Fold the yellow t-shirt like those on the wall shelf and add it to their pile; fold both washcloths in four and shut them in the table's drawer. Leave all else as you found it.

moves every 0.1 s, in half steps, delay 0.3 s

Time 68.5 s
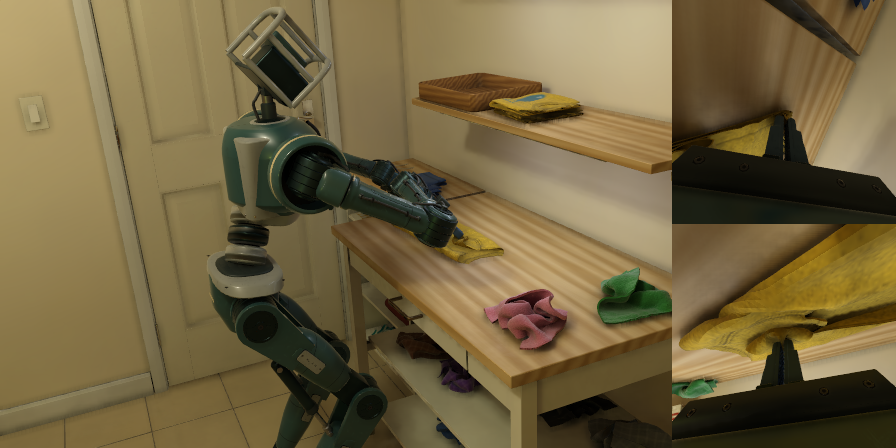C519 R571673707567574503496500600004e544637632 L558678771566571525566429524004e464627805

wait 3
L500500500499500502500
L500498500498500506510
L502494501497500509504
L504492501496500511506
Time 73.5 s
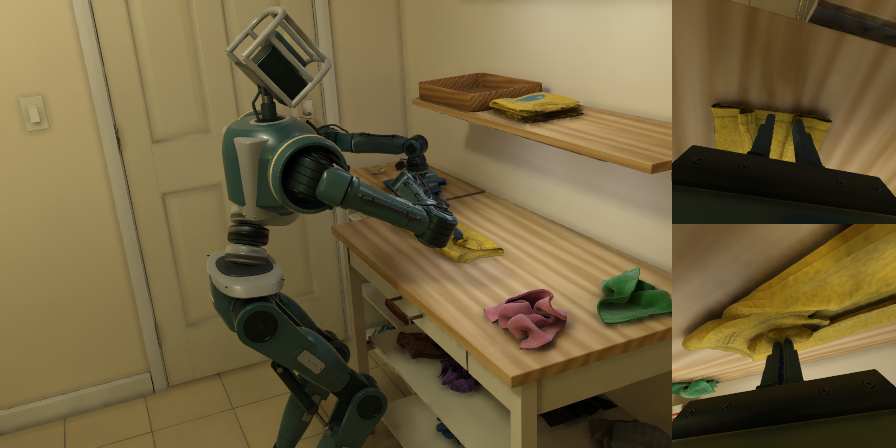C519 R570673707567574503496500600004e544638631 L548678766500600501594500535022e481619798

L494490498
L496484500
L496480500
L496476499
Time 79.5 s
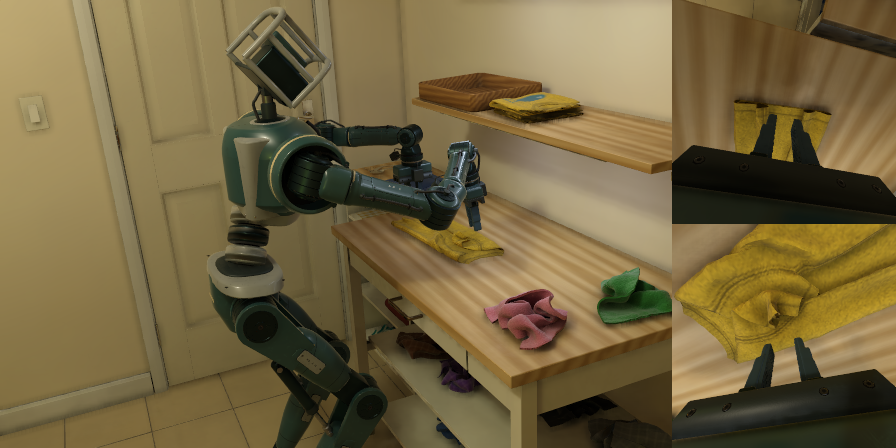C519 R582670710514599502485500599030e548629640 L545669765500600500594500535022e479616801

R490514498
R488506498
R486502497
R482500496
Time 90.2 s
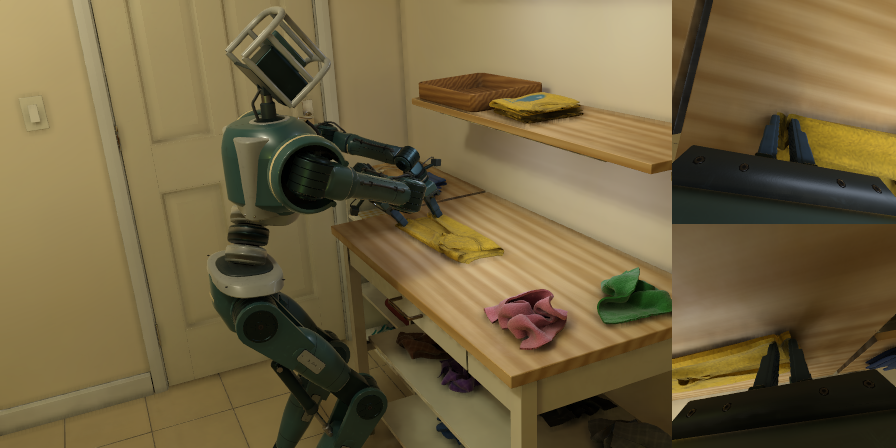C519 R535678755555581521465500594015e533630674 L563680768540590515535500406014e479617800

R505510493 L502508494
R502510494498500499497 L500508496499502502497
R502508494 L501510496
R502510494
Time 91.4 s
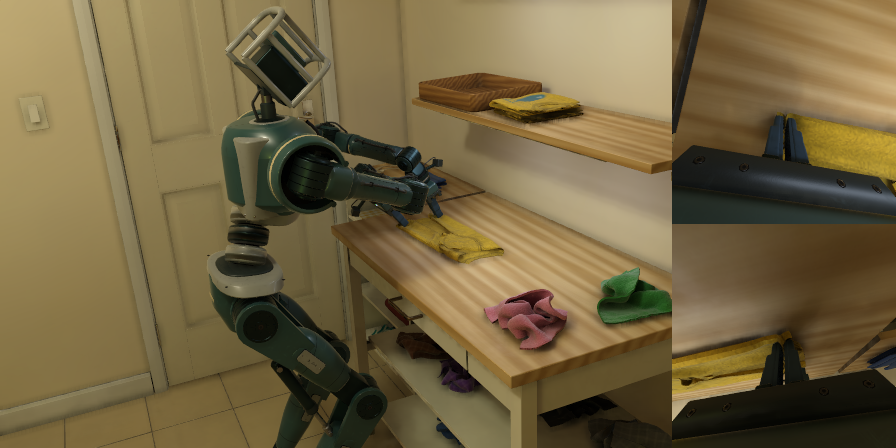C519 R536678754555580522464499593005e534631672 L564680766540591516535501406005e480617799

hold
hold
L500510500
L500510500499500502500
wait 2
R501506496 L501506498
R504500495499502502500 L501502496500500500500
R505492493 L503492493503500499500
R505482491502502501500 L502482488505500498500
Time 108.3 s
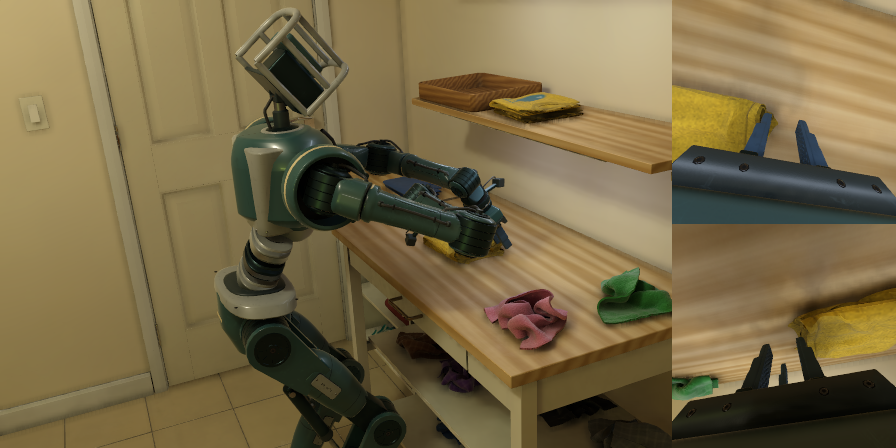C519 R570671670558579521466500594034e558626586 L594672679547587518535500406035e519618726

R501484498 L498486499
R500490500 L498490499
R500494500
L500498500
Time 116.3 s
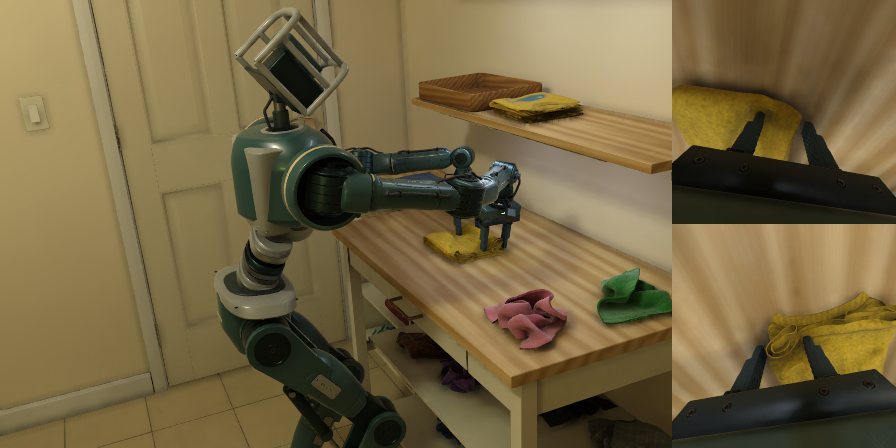C519 R590679693489598515406495466052e560617620 L579680721501598482594505535053e505629750

L500506500
hold
hold
hold
R500508500 L500506500
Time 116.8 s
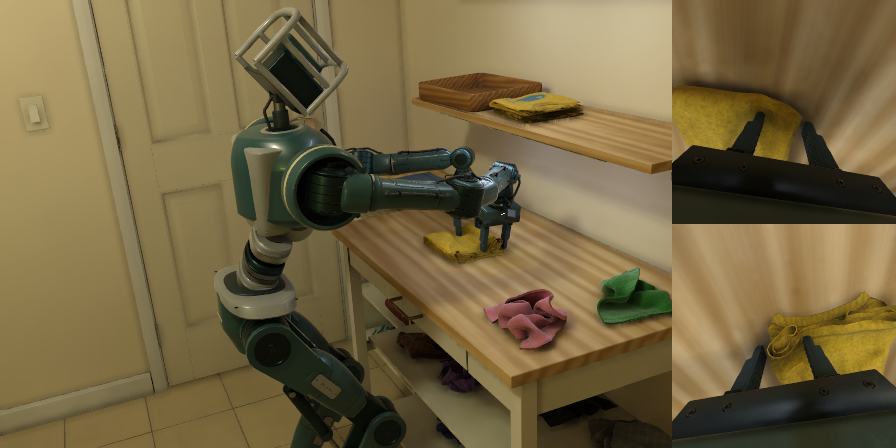C519 R590679693489598515406494466052e559618620 L578680721501598482594505535053e505629750

L500506500500500500500
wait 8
R500506500500500500496 L500506500500500500495
R498506499 L498506499
R498508499501500498495 L496506499500500500496
R496506499 L496506499500500500494
R496506499501500498494 L498506499500500500493
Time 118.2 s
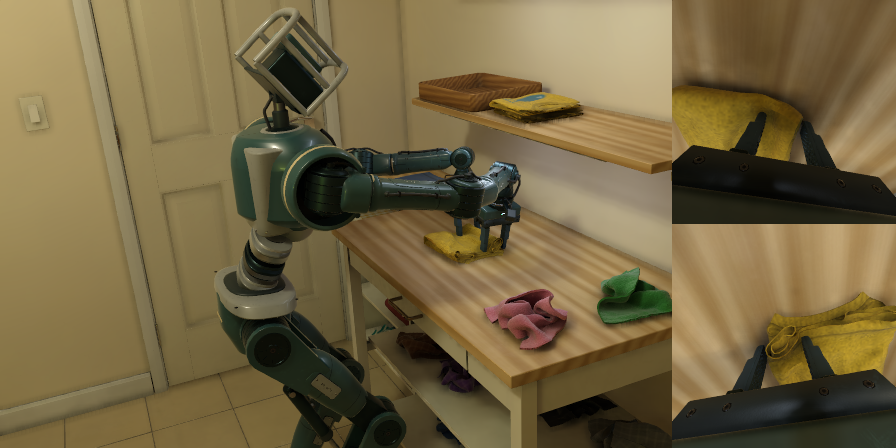C519 R590679693488598514406494465049e559618620 L578680720501598482594506535048e505629750

R496508499500500500500 L498506499
R498508499500500500496 L496506499501500498497
R496506499 L496506499
R496506499500500500496 L496506499500500500495
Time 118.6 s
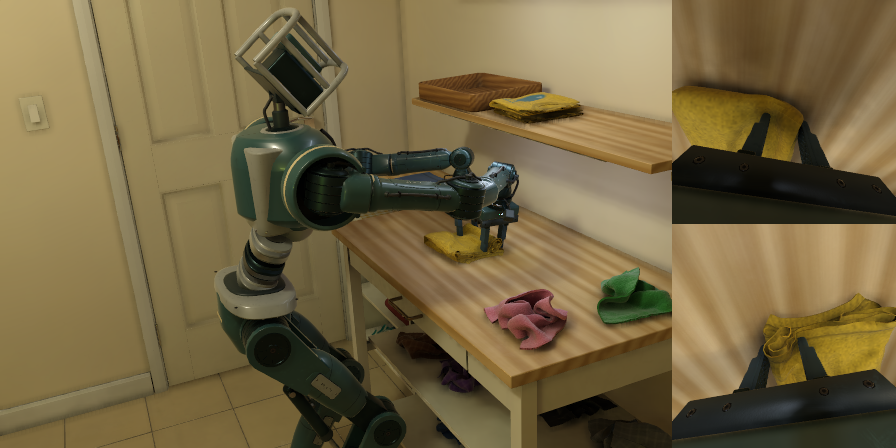C519 R589679693489598515406495465038e560618619 L577680720500598482594506535038e505629750

R496508499 L496506499
R496508499500500500495 L496506499500500500496
R496506499 L496506499
R497506497499500497496 L496506499500500500495
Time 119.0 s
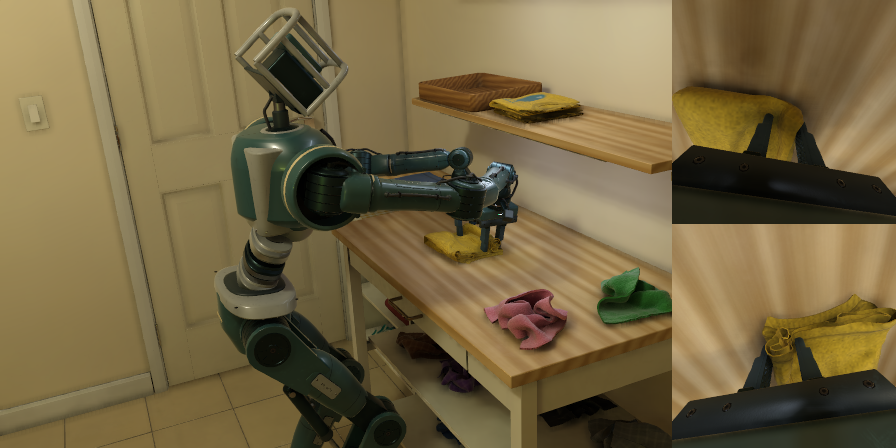C519 R588679693489598515406494465031e560618618 L577680720501598482594506535031e504630751

R495506496 L494506498
R496508499500500500495 L496506499500500500496
R496506499 L496508499
R497506497500502500495 L494508498500500500494
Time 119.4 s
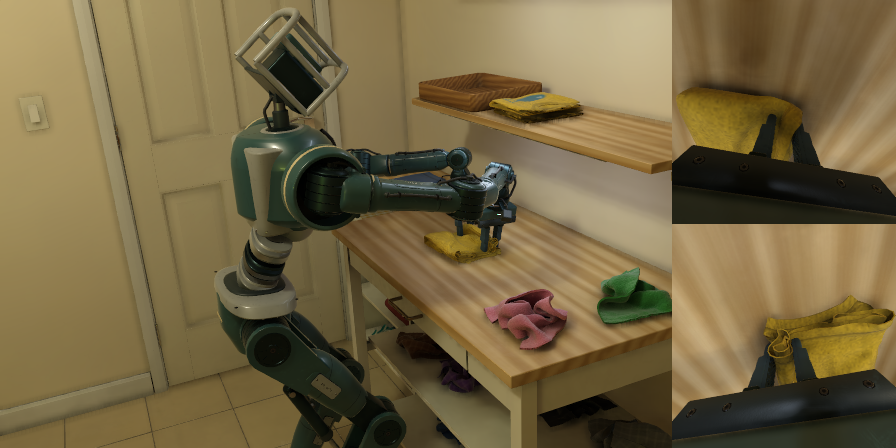C519 R587679692489598515407495465023e560618617 L576680719501598482594506535023e504630751

R497508497 L494506498
R496508499500500500495 L496506500500500500495
R494508498 L494508500
R495508496498500499495 L494508500500498500496
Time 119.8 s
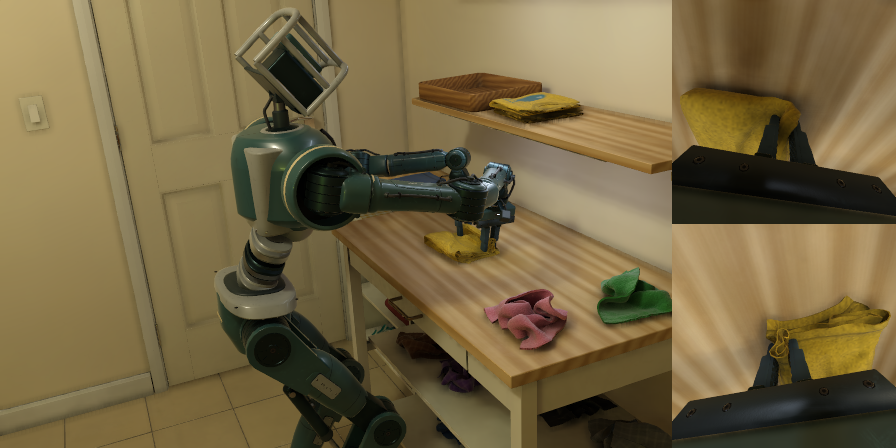C519 R586679692489598515406495465015e560618616 L575680719501598482594505534015e503631752

R497506497
L496508500499500502497
R499508497499500502500
L497506501
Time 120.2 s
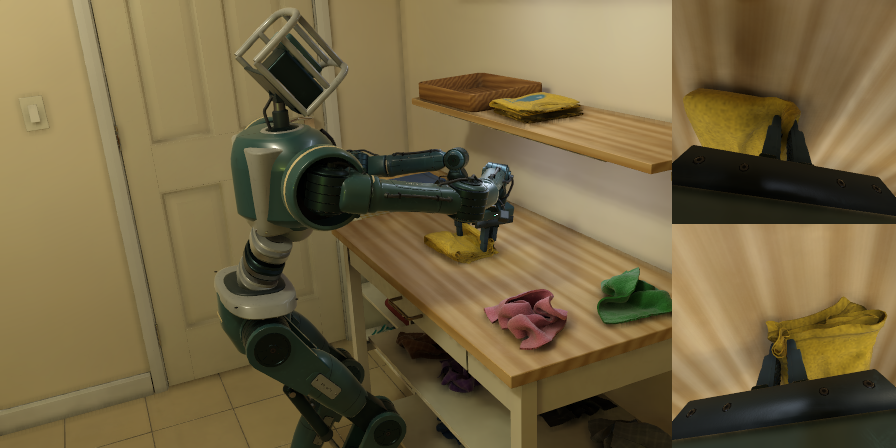C519 R585679692490598515406495465010e560618615 L574680719502598482594505535009e502631753

hold
hold
R499506497
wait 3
R501508498
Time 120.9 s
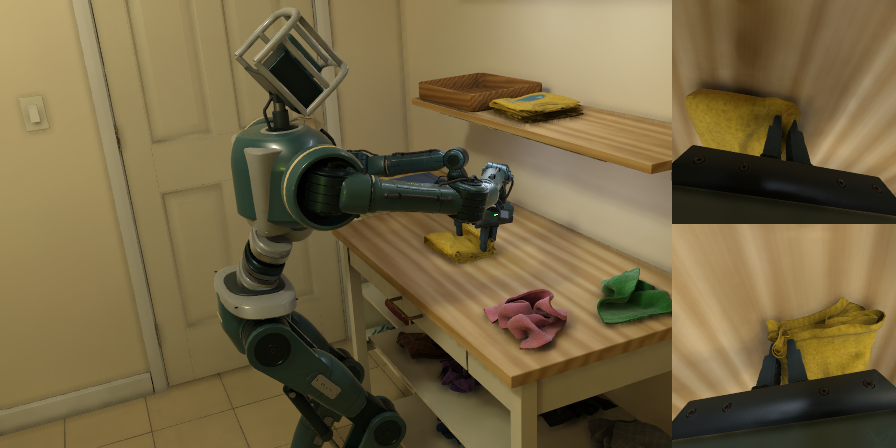C519 R585679692489598515406495465010e560618615 L574680719501598482594505535007e502631753

hold
hold
L500508500
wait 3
L497506501
hold
hold
R501506498
hold
hold
L499508502
hold
hold
R499508497
hold
hold
L499506502
hold
hold
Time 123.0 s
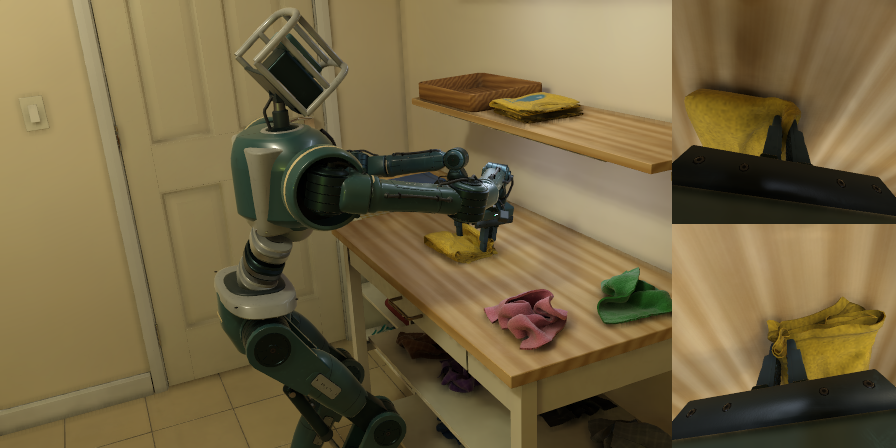C519 R585679691489598515406495465010e560618615 L574680719501598482594505535007e502631753

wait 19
R501508498498500499495
hold
hold
R501506498 L500508500
hold
hold
R501508498 L497506501
hold
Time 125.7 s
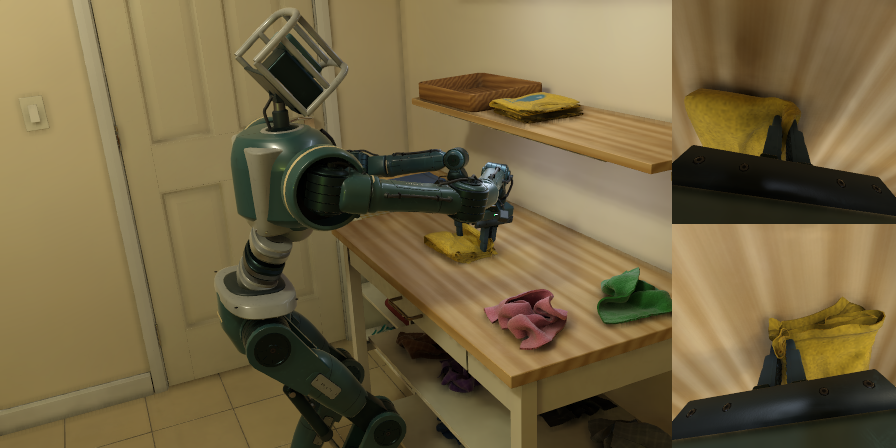C519 R585679691490598515406495465008e560618615 L574680719501598482594505535007e502631753

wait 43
R499502497 L499502502503500499500
R498498499501502498500 L497498501503500497500
R496488499502502494500 L496488499502500494500
R494478498504500491500 L494480498503500493500
R493476497504500491500 L492476499504500491500
R493476495504502491500 L493476497504500489500
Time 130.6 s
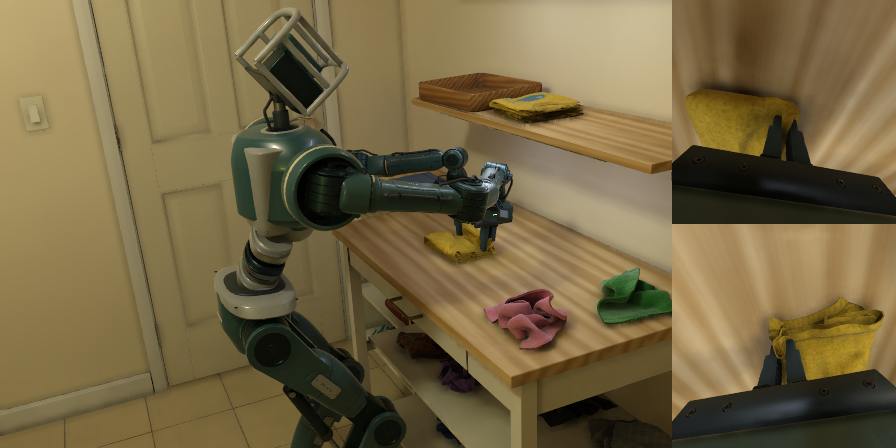C519 R585678691490598515406496466008e561618614 L574679719503598483594504535007e501631754

R493476497502500488500 L491476496504500489500
R491478496502500488500 L491476496504500489500
R489478496504500489500 L489478496504500489500
R489478496504500489500 L489480496504500489500
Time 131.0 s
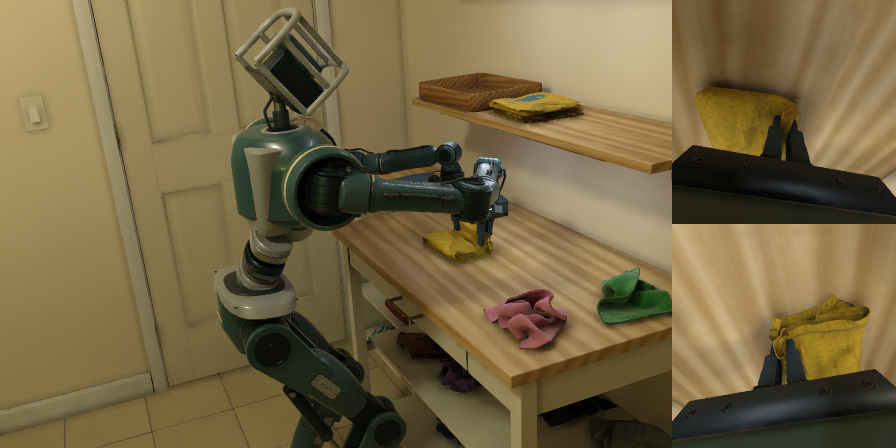C519 R583673691497598518406503466008e562616610 L572674718510598485594496535007e499631757

R489480496504500489500 L487480495504502489500
R489484496504500489500 L487482495504500489500
R491488496504500491500 L489488496503500493500
R494492498502500494500 L493492497501500496500
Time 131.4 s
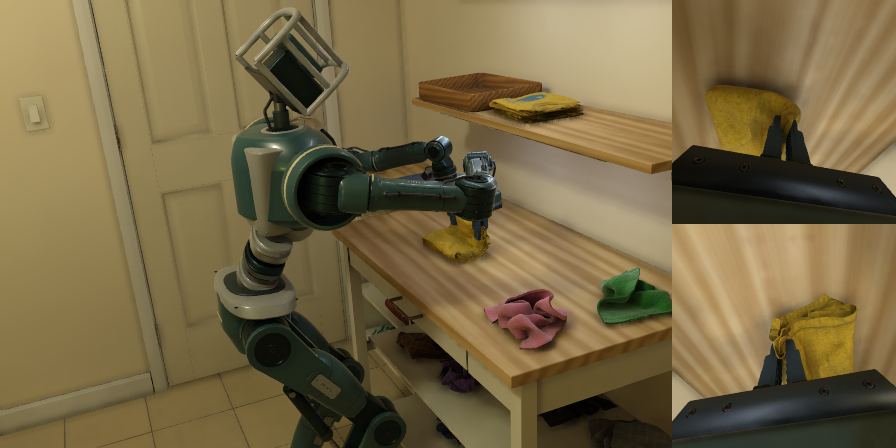C519 R581668690506598520407513466008e563614605 L570669717518598489593486535007e495630760

R496496499 L498496499501500498500
hold
R500500500 L500500500
hold
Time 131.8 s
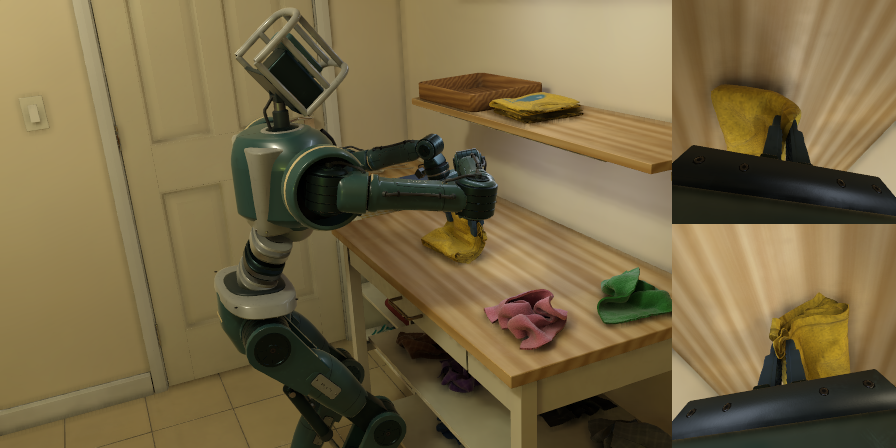C519 R579665689513597523408520467008e563612602 L567666716524597491592480534007e493630762

hold
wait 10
R498498499501500498500 L498498499501500498500
R496494499 L494494498
R491488496501500496500 L491490496501500496500
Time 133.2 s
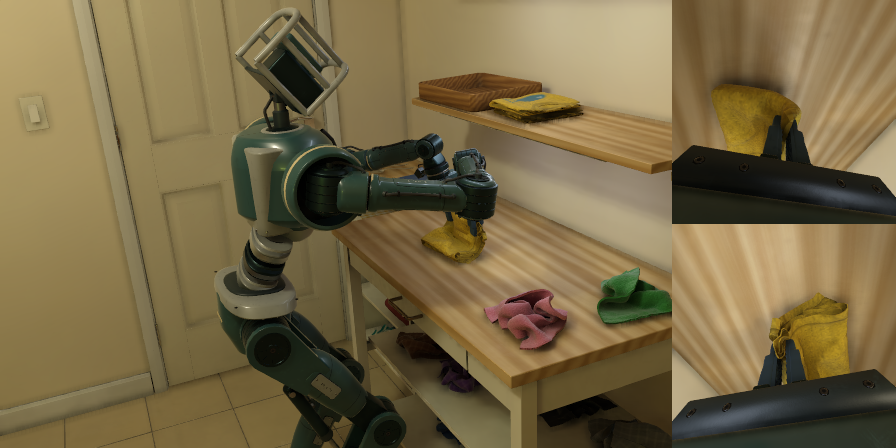C519 R579665689513597523408520467008e563612602 L567666716525597491592480534007e493630763

R488482493502500494500 L487482495502500494500
R484476492503500493500 L481476493502500494500
R481470493503500493500e502480484 L479472492503500493500
R479466492503498493500 L479468492503500493500
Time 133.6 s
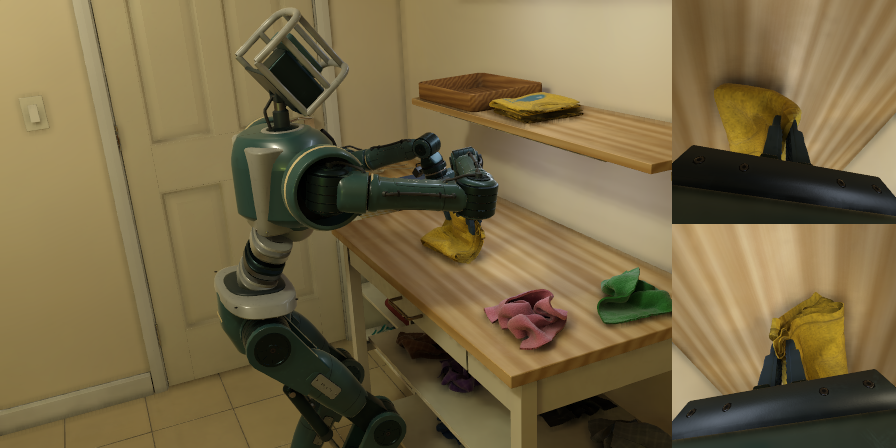C519 R577663689515596524408522467008e563612601 L566664716527596492591477534007e492630763

R482466491503498493500 L481468493503500493500
R486468493503500493500 L483468494503500493500
R488466493503500493500 L486466493503500493500
R488464493502500494500 L488464493502500494500
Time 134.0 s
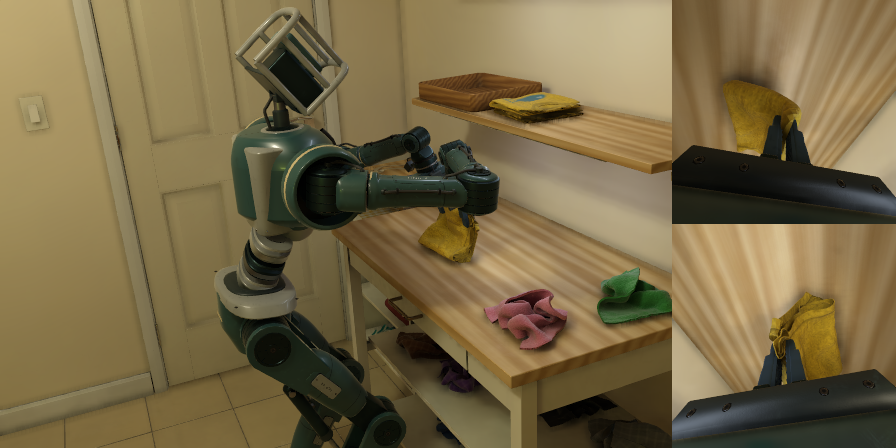C519 R573657687520595526410528466008e563608598 L562658714532594494590472533007e491629765

R489464494502500494500 L489464494501500496500
R489464494502500494500 L489464494501500496500
R492464493502500494500 L489464494502500494500
R494462493501500496500 L494462493502500494500
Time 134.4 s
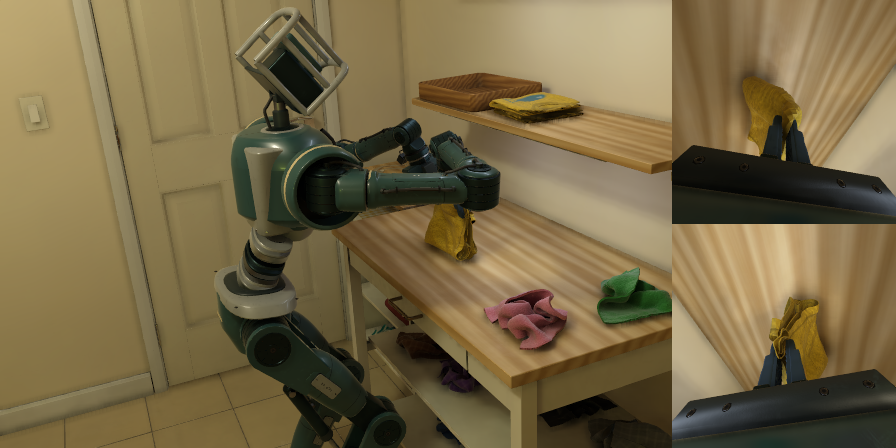C519 R570649685525593528412533467008e563605596 L559650713537593495588467533007e490627767

R498462495501500496500 L498464495502500494500
R500464494502500494500 L500464494502500494500
R504464491503500493500 L501464492502500494500
R505464487502500494500 L502464488502500494500
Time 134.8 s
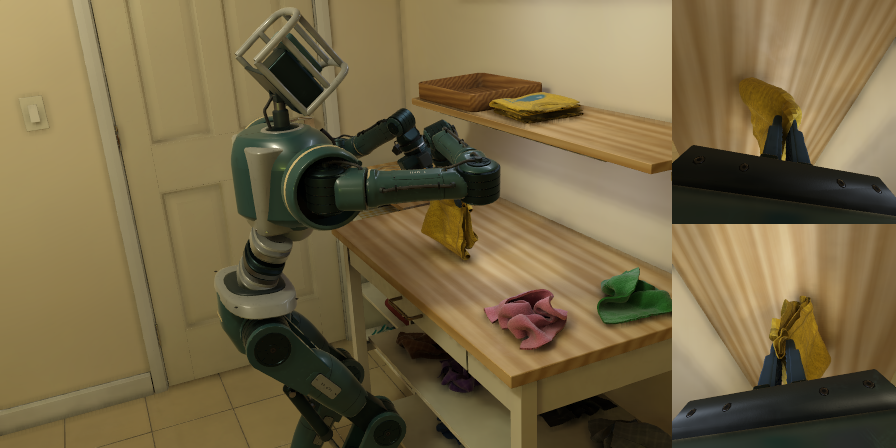C519 R568641684528592529413537467008e563601594 L557642711540591497587463532007e492623767

R505464487502500494500e497476484 L505466487502500494500e517468496
R505470487502500494500 L505472487502500494500e513462499
R504478489 L504476489e507470503
R503484493501500498500 L504484491501500498500
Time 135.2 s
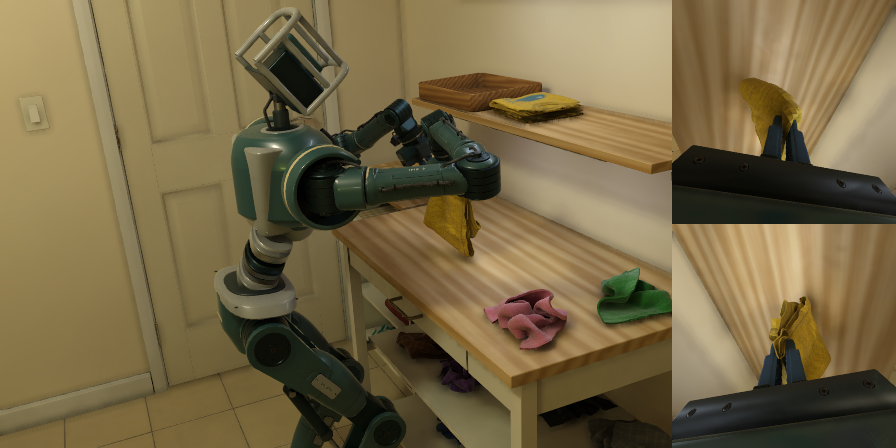C519 R569633681532590531415541468008e563598592 L557634709544590498585459532007e495620766

R501490496501500498500 L502492494501500498500
R501496498 L501496498
hold
hold
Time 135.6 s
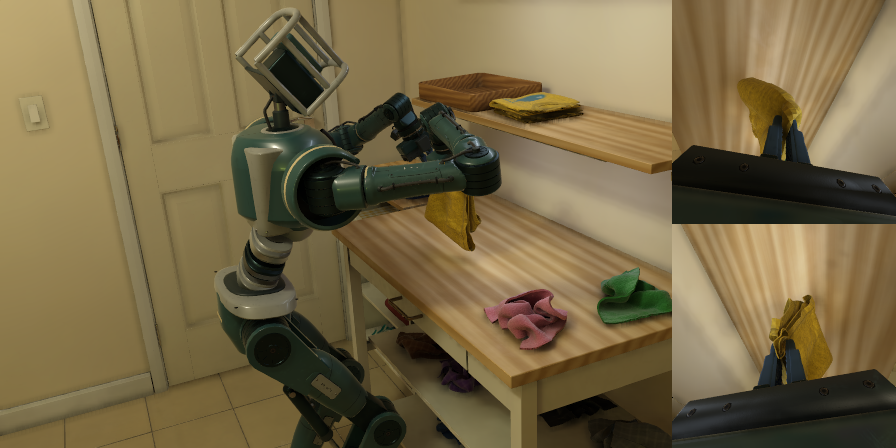C519 R570629679534589531416544469008e562594589 L558630707546589499584456531007e497613766

hold
hold
R500494500e500494500 L500494500e499492502
R500482500e500482500 L500482500e499482502
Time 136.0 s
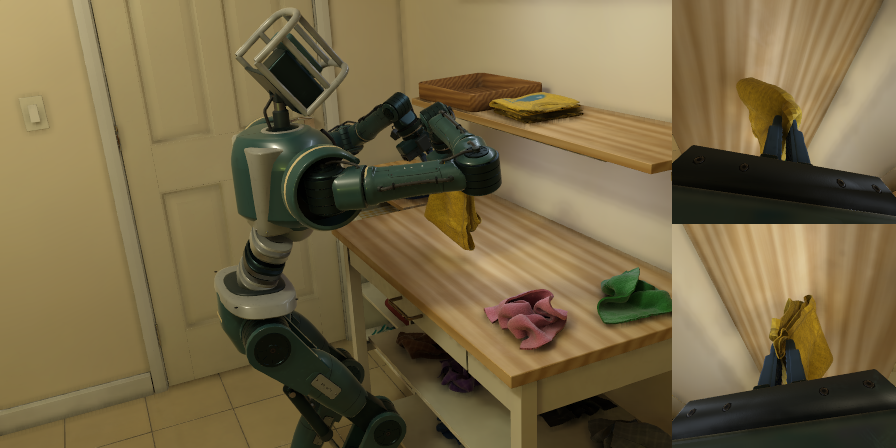C519 R570628679534589532416544469008e562594589 L558629707547588499584456531007e497613765

R500470500e500470500 L499470502e500470500
R500460500e500464500 L500460500e500464500
R500452500e500458500 L500452500e503456499
R500456500e500458500 L500456500e503458499
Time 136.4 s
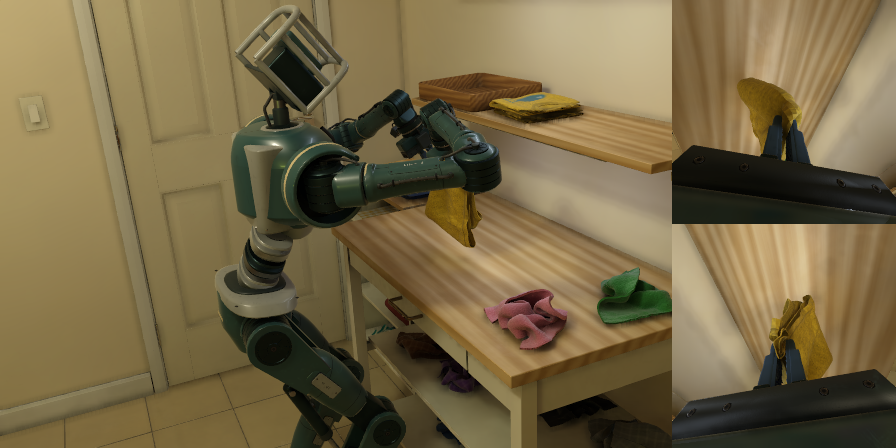C519 R570626679534589532416544469008e562592589 L558626707547588499584456531007e497611766

R500464500e500464500 L500464500e500464500
R500466500e500464500 L500464500e500464500
R500464500e500464500 L500464500e500464500
R500464500e500464500 L500464500e500464500
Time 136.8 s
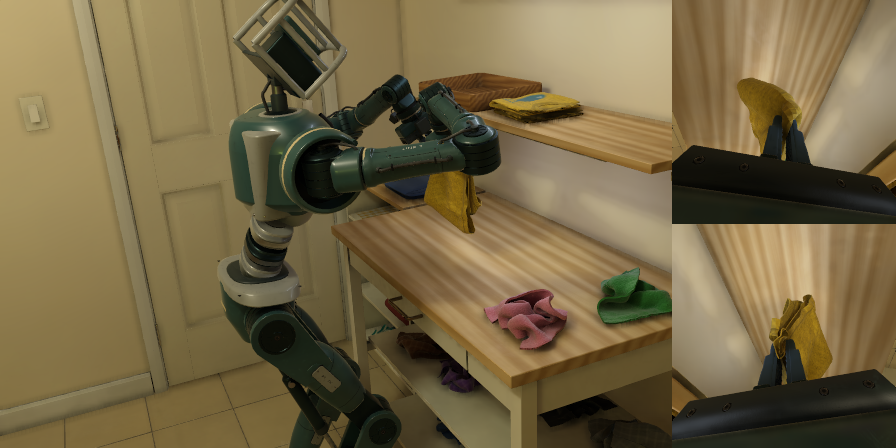C519 R570616679534589532416544469008e562584589 L558617707547588499584456531007e498602765

R500462500e500464500 L500462500e500464500
R500464500e500464500 L500464500e500464500
R500464500e500464500 L500464500e499464502
R500468500e500468500 L499470502e497468501
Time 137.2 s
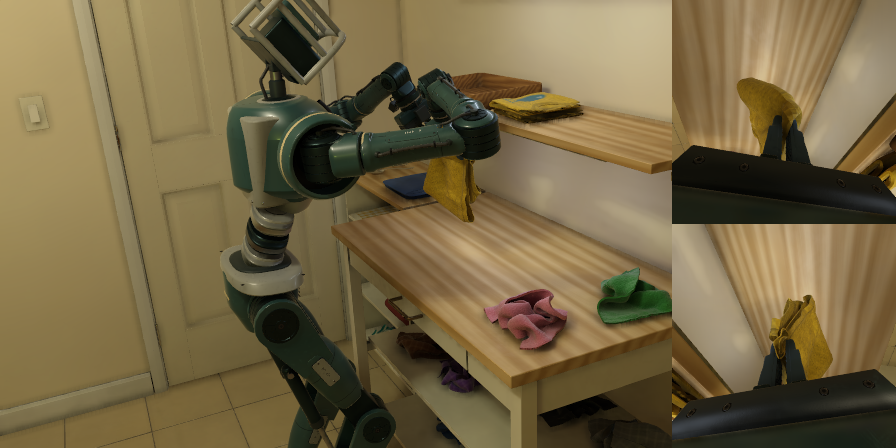C519 R570608679534589532416544469008e562576589 L558609707547588499584456531007e498595765

R500462500e500464500 L499464502e500464500
R500466500e500466500 L500466500e500466500
R501468498e500466500 L500466500e500466500
R501466498e500464500 L500464500e500464500
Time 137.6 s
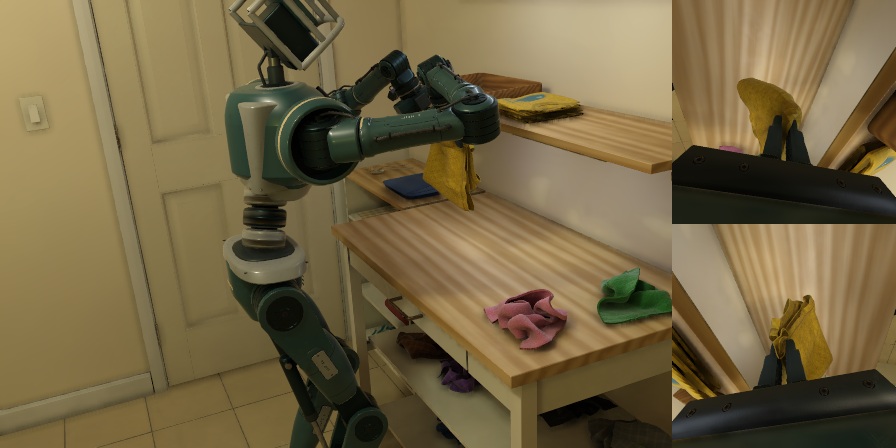C519 R570600679534589531416544469008e562568589 L558601707547588499584456531007e498587765

R500464500e500464500 L500464500e500464500
R500464500e500464500 L500464500e500464500
R500468500e500466500 L500468500e500466500
R500474500e500470500 L500474500e497470501
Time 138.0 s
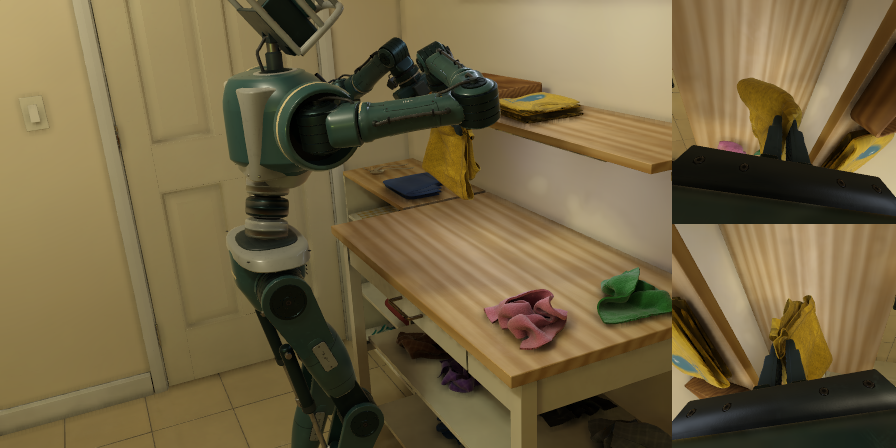C519 R570593679534589531416544468008e562560589 L558593707547588499584456531007e498579765

R500484500e501478498 L500484500e497478501
hold
hold
hold
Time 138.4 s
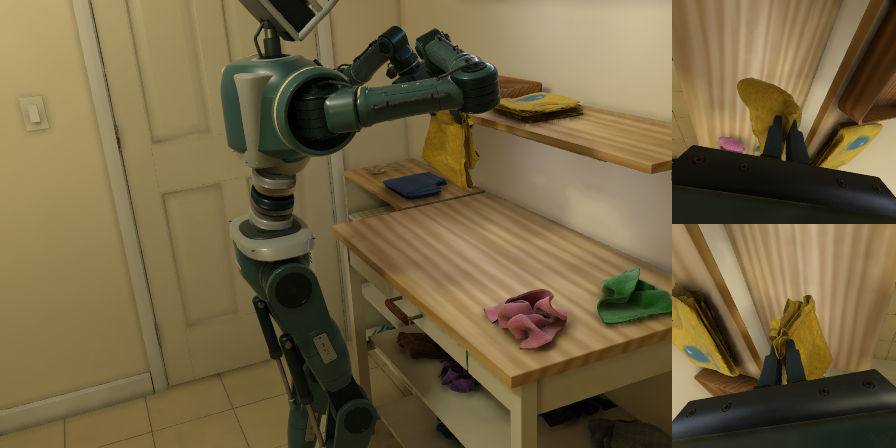C519 R570586679534589532416544469008e562553589 L558587707547588499584456531007e497572765

hold
hold
hold
E500490
E500466
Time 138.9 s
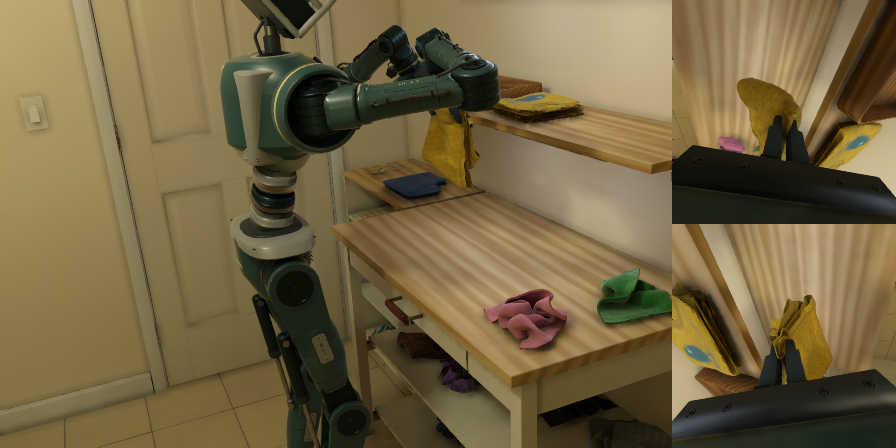C519 R570586679534589532416544469008e562552589 L558587707547588499584456531007e497571766

E500439
E500425
E500434
hold
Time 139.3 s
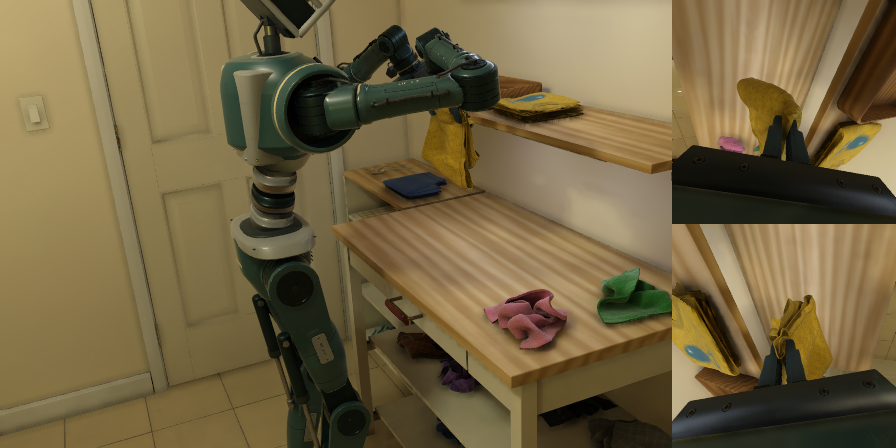C519 R570586679534589532416544469008e562552589 L558587707547588499584456531007e497571766

hold
hold
hold
hold
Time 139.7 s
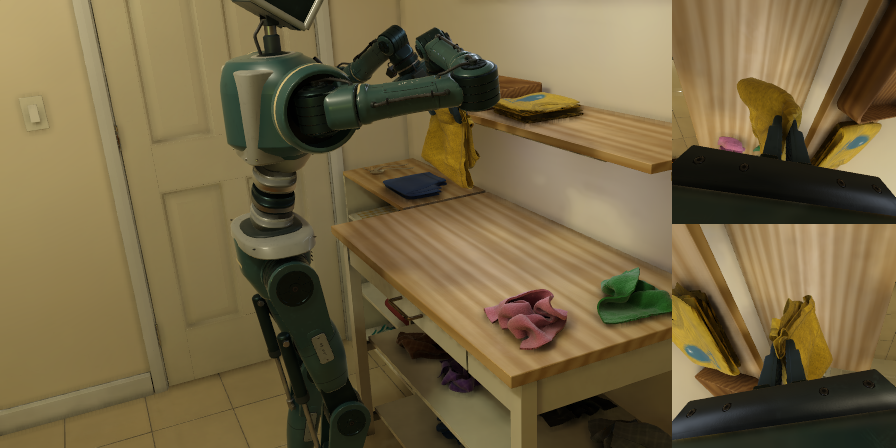C519 R570586679534589532416544469008e562552589 L558587707547588499584456531007e497571766

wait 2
R501496498501500498500 L500496500501500498500
R501492496 L501494498
R504486495501500496500 L501488496501500496500
R505482493502500494500 L503480493502500494500
R504476491503502493500 L505474491502500494500e508474496
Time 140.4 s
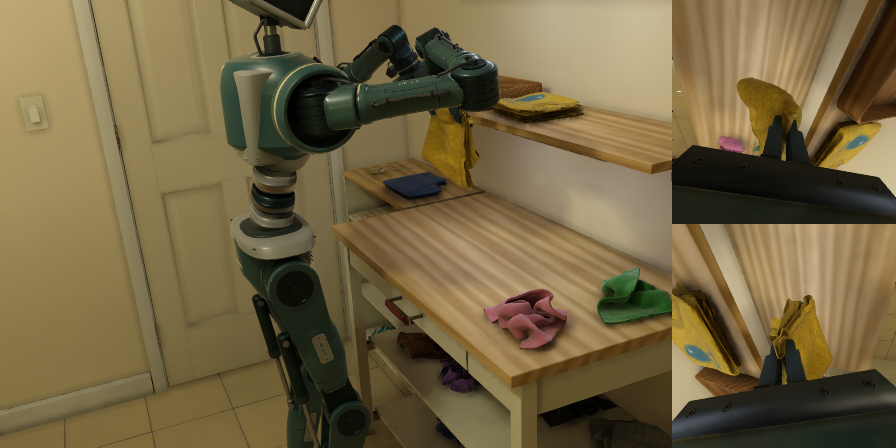C519 R570586679534588532416544469008e562552589 L558586707547588499584456531007e497570766

R506468489503502493500 L506468489503500493500e507460498
R508462490504500491500 L507464488504500491500e507460498
R509460488504500489500 L507460488504500491500e512470492
R509458486502500488500 L509458488504500491500
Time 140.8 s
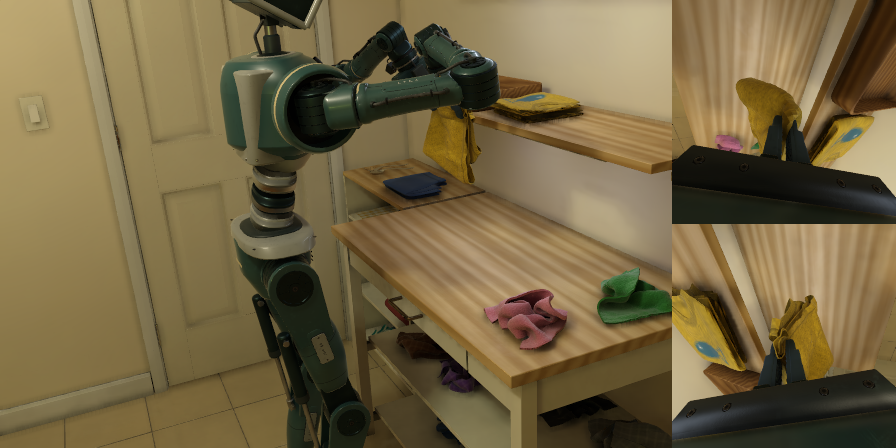C519 R570582678538587533417547470008e562550587 L559583705550587500583453530007e499567765

R511458487502500490500 L511458487504500489500
R511460487504500491500 L513458488504500489500
R513458488504500489500 L513460488504500489500
R512460490504500489500 L511460489504500489500
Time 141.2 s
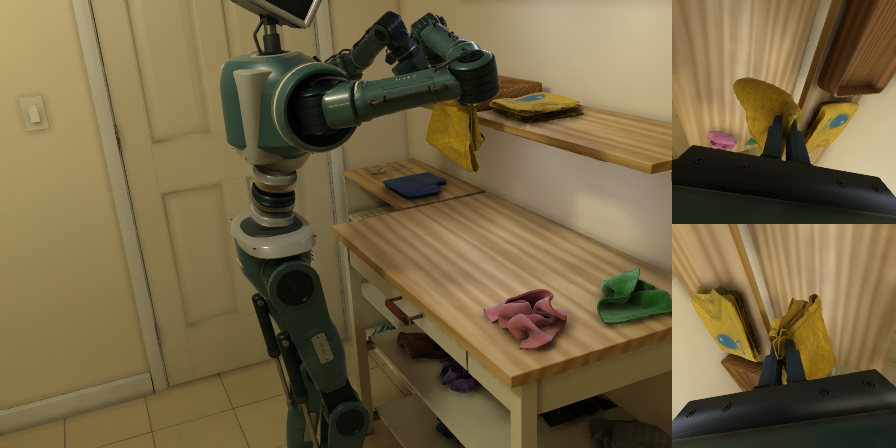C519 R572573675544583535421554471008e561546584 L561574703556583502579446529007e501560763

R512458490504500489500 L512458490504500489500e505466493
R513456488505502487500 L514458490504500489500e500452494
R518454487505502487500 L515454489505500487500e500456494
R519456490505500487500 L517454489505500487500
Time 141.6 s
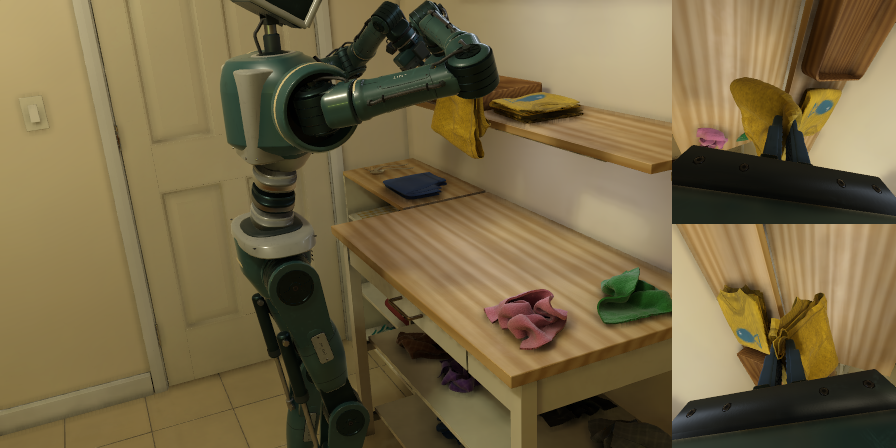C519 R575564672550578537426561472008e560543581 L563565700562578505574439527007e504555760

R521456491505500487500 L521456491505500487500
R522460493505500487500 L522460493505500487500
R523464496505500487500 L524464494505500487500
R524470498504500489500 L525470496502500488500
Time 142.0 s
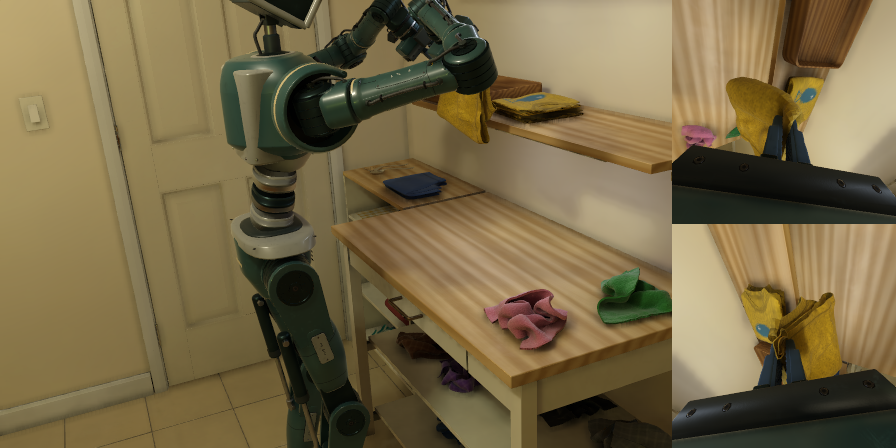C519 R578555670558572539432569475008e558541579 L567555698569572507568431525007e504546758

R526476499504500489500 L525476501502500488500
R529482502504500491500 L528482504504502491500
R534486506503500493500 L532486506503502493500
R539490510502500494500 L537488510503500493500
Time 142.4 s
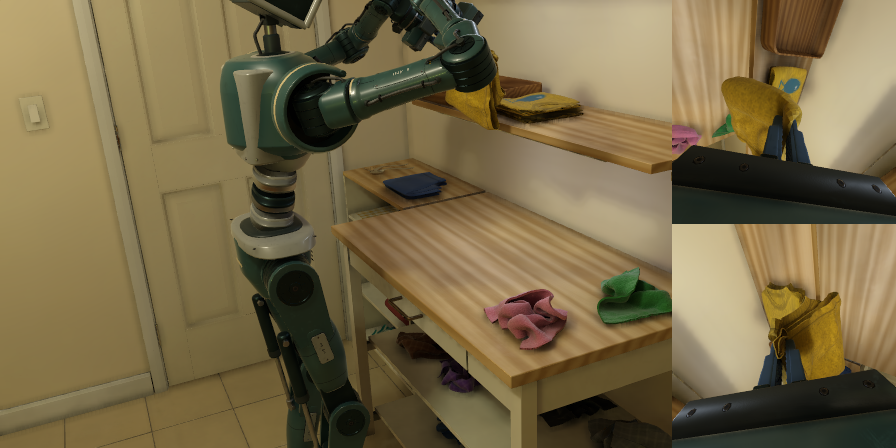C519 R583547669564565542438575478008e557539577 L572548696575565509562425523007e506543755

R541492511502500494500 L541488511
R539492510502500494500 L541490511502500494500
R537494510502500494500 L538494512502500494500
R533496510502500494500e502498507 L532498512502500494500
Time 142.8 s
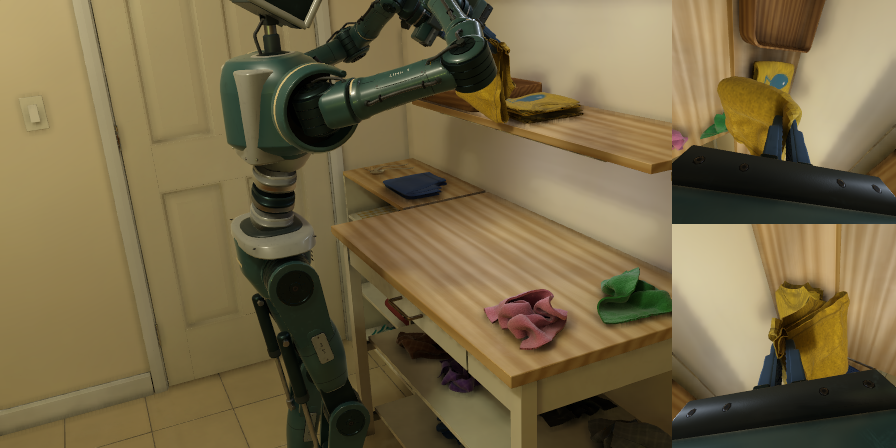C519 R590543670567560543442579479008e558540577 L579544698579560510557421521007e506542754

R526498510 L524498509
R517498506501500496500 L517498506
R509500504 L509498504501500498500
L504498500
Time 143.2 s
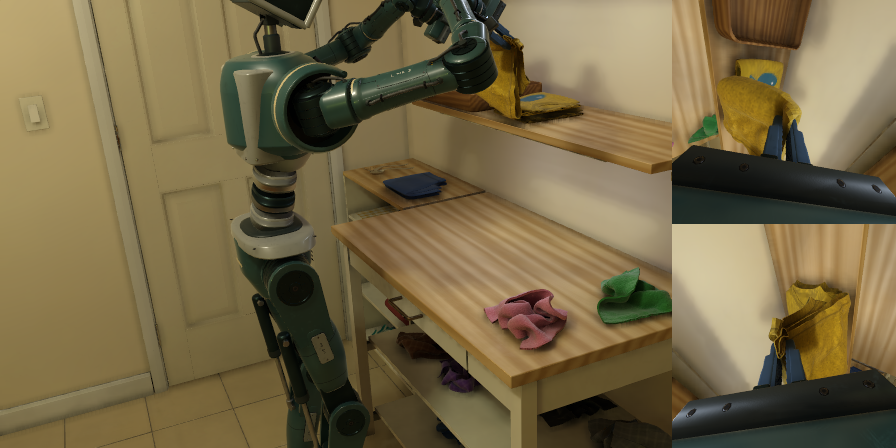C519 R598542672569557544445581480008e558540579 L587543700581557511555419520007e507543753

hold
hold
hold
hold
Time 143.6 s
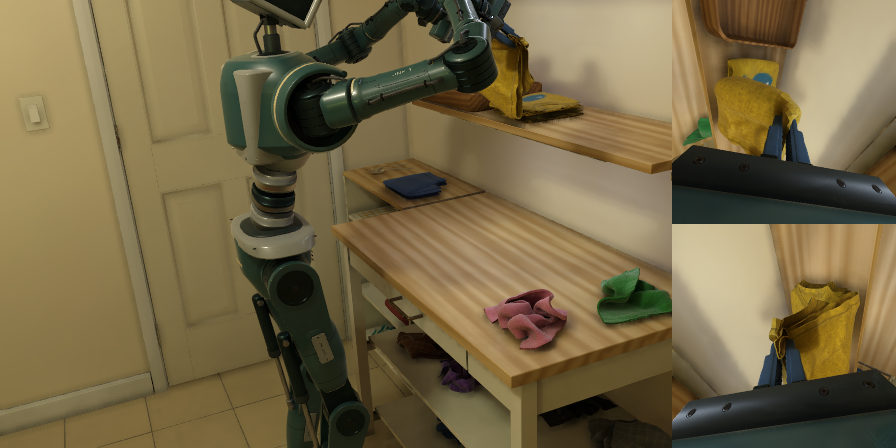C519 R601542673570556544446582481008e559540580 L590543701582556512554418519007e508543753

hold
hold
hold
hold
hold
